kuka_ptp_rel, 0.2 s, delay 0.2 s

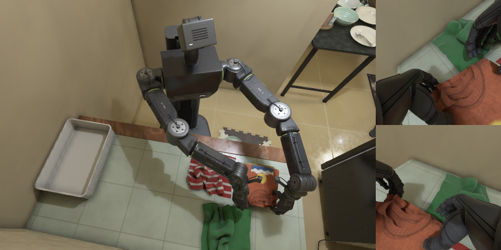R joints 90 -13 -96 38 79 -60 86, 649 159 938, -10 48 -87, 91 -32 -28, 56, tips 12 5 105, 17 73 105, 4 73 105, -10 75 102, -23 75 92. L joints 92 29 -95 36 105 -70 -11, 680 275 937, -31 -3 -95, -90 32 28, 56, tips 13 -5 105, 18 -73 105, 3 -74 105, -10 -74 102, -23 -75 92. Torso joints 672. Base. Camera 738 -148 1909, -45 10 -89, 17 99 2

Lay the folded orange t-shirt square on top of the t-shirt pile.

R: PTP_REL {A1 0.08, A2 -0.03, A3 -0.20, A4 0.10, A5 -0.50, A6 0.26, A7 0.30}
R: GRIP(56.2)
L: PTP_REL {A1 0.01, A2 0.52, A3 0.06, A4 1.08, A5 -0.21, A6 0.71, A7 0.44}
